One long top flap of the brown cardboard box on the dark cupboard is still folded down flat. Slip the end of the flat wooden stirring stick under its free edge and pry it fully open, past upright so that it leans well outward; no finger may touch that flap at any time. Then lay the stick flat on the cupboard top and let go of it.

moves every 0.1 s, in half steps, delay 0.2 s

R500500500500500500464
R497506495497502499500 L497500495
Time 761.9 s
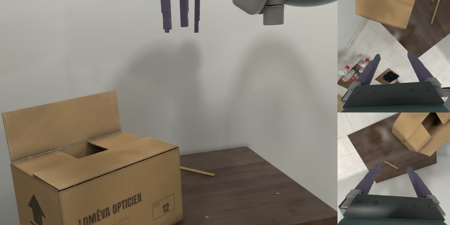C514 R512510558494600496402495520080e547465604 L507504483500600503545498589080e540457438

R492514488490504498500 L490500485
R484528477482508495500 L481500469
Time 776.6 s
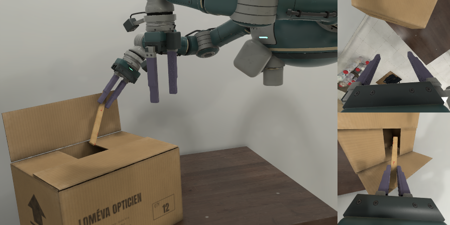C514 R448560541442574466439433458017e533522586 L498542468499600503545498589080e542494434

R505546469501498502500
R503546465
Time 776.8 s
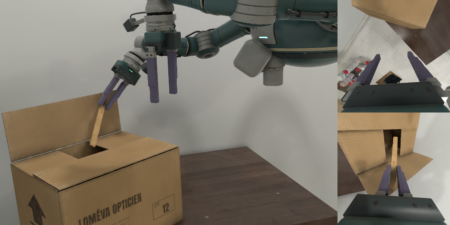C514 R448562540442574466439432458017e533523586 L498542468499600503545498589080e542494434

R503542461
R504538458
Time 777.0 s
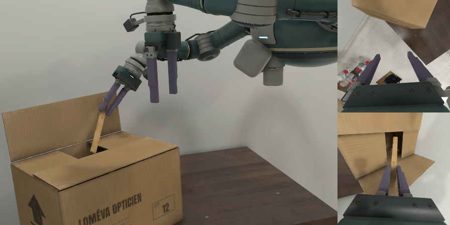C514 R449567537441573466440432458017e533525584 L498542468499600503545498589080e542494434

R505528460
R507516463
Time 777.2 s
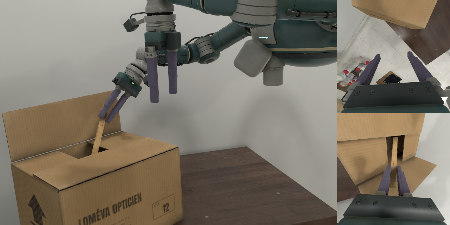C514 R449571533442573466440432457017e533527582 L498542468499600502545498589080e542494434

R505498473
R505482482
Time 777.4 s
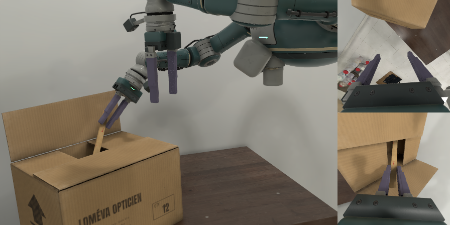C514 R449574529441573466440432457017e532529579 L498542468499600502545498589080e542494434

R503468492
R504462498497500499500
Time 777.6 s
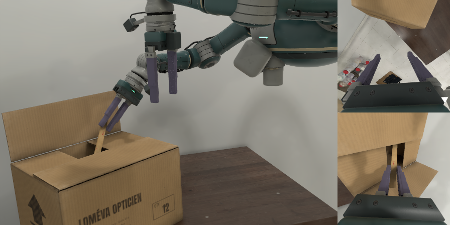C514 R450575527441573466440432457017e532530578 L498542468499600502545498589080e542494434

R505458497495498498500
R509454496493498499500
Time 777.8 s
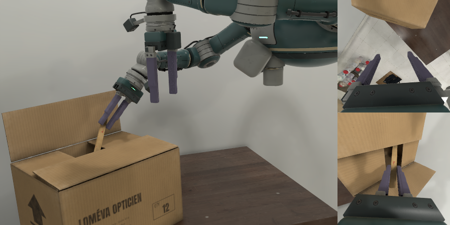C514 R450572526441573466440432457017e531529578 L498542468499600503545498589080e542494434

R514444491491498500500
R518436487487500500500
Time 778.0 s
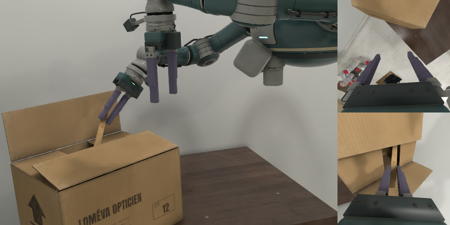C514 R451568525442573465440432458017e531528579 L498542468499600503545498589080e542494434

R526432481484500499500
R533434473484498499500
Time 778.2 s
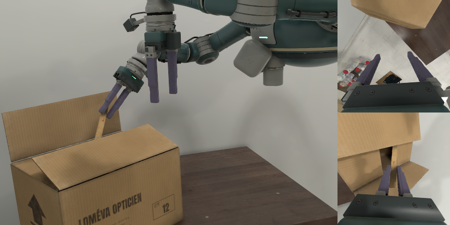C514 R452563525442572463440431460017e531526580 L498542468499600503545498589080e542494434

R542444464481498498500
R551456453481498498500
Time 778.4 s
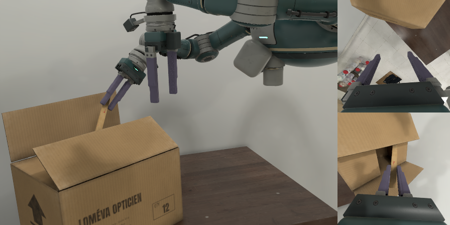C514 R454556523442570459440429463017e531525582 L498542468499600503545498589080e542494434

R557474448479498497500
R560492444479496497500
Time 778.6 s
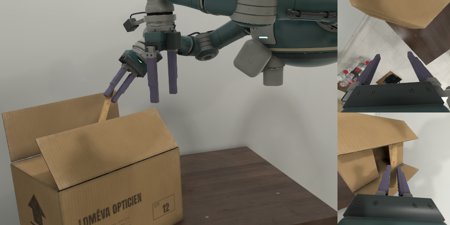C514 R458550520442568455440427467017e532524584 L498542468499600503545498589080e542494434

R560512444479496497500
R557526443481496498500
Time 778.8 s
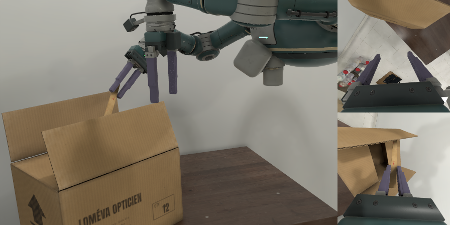C514 R463547515443566451439426471017e533525584 L498542468499600503545498589080e542494434

R552538448483496497500
R548546452483496497500
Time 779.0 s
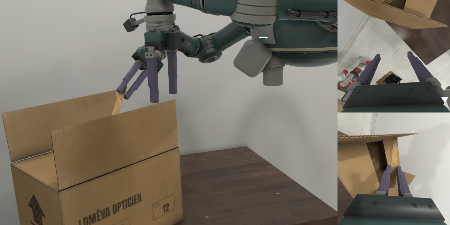C514 R469548510444562445439424476017e535527585 L498542468499600503545498589080e542494434

R542550459486496498500
R535550467488498499500
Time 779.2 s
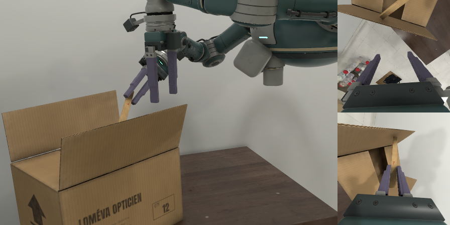C514 R474551505445559441439423480017e537531584 L498542468499600503545498589080e542494434

R526542476490498498500
R517534485492500497500
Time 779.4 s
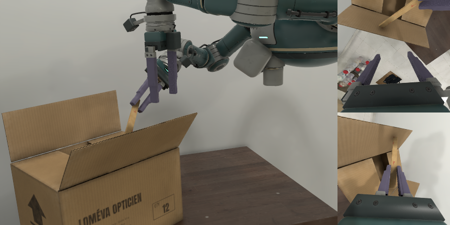C514 R478556500446556438439423483017e540534583 L498542468499600503545498589080e542494434

R511524490495500498500
R505518493
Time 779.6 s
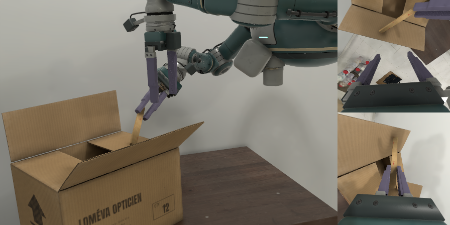C514 R481560498446554435438423486017e543537583 L498542468499600503545498589080e542494434

R503510496
R502504499500498500500
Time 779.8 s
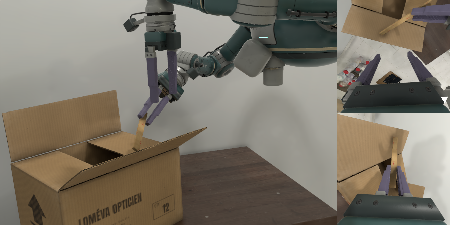C514 R482563497447553434438423488017e544539582 L498542468499600503545498589080e542494434

hold
hold
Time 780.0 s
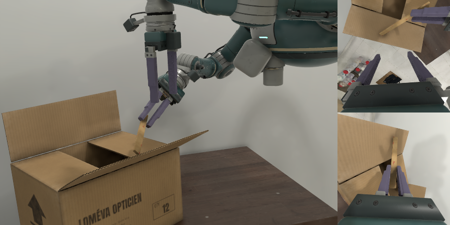C514 R483564496447553434438423488017e545539582 L498542468499600503545498589080e542494434

R500500500500500500500
hold
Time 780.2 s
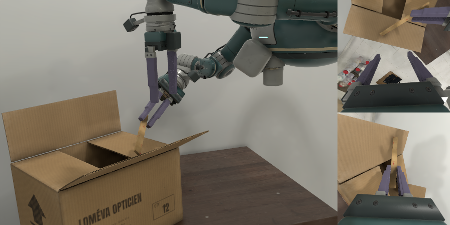C514 R483564496447553434438423488017e545539582 L498542468499600503545498589080e542494434

R498496510497502499500
R496494524493504495500
R497498548483508488500
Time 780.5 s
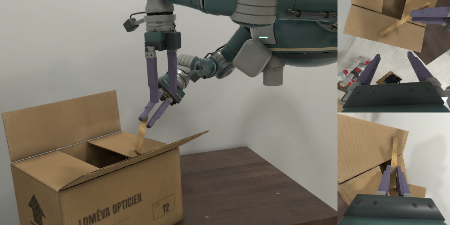C514 R483564496447553434438423488017e545539582 L498542468499600503545498589080e542494434

R498506570474512484500
R505518582469518482500
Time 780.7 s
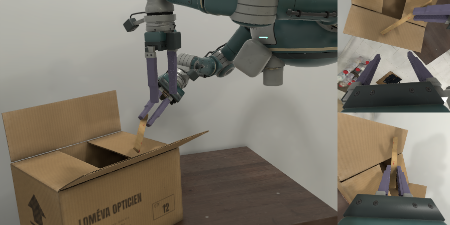C514 R482564499447552433436424491017e546538584 L498542468499600503545498589080e542494434

R507524583469520482500
R511528582470524484500
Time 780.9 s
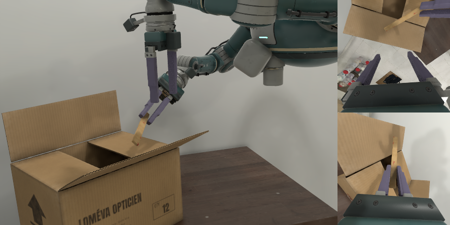C514 R483564506447549431431427501017e548536589 L498542468499600503545498589080e542494434

R511526582471526485500
R514526580471528485500
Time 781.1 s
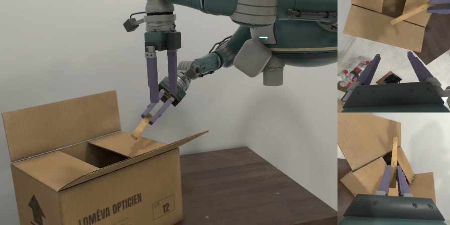C514 R483567514445545429427432513017e553532595 L498542468499600503545498589080e542494434

R516524579472528487500
R520524577472530489500
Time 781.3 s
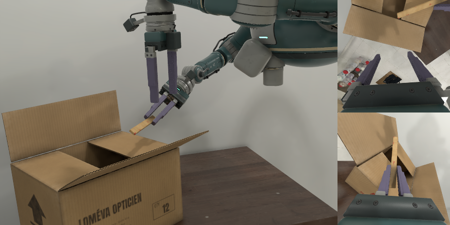C514 R485569522441541430426438526017e558529600 L498542468499600503545498589080e542494434

R522524576475532490500
R525524574475534490500
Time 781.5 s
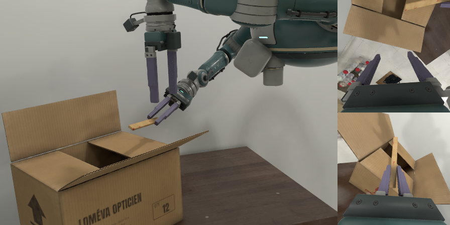C514 R487572530436537432426445539017e561525603 L498542468499600503545498589080e542494434

R527524574478536491500
R528524571479536493500
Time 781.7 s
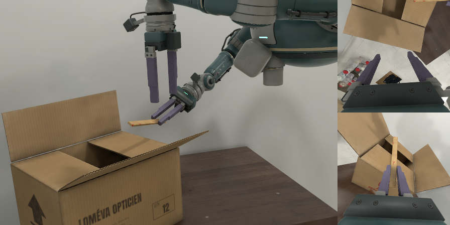C514 R489574537430534437430451551017e566524604 L498542468499600503545498589080e542494434

R528526571479536493500e545500500
R530528570479536493500
